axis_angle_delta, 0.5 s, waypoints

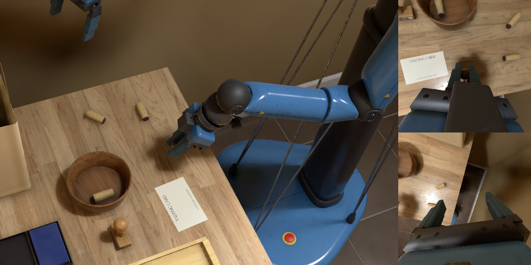R 676 -217 234, 24 3 -97, 44 -89 8, 94. L 535 87 65, 49 -16 -86, -31 -95 0, 20. Camera 955 859 1359, -31 -50 -81, -91 41 10

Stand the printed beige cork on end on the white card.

right position: 0.0 0.1 0.0; rotation: -0.80 -0.27 -0.53 0.1
left position: 0.5 10.1 1.6; rotation: 0.02 0.01 1.00 5.2; gripper: 0.0
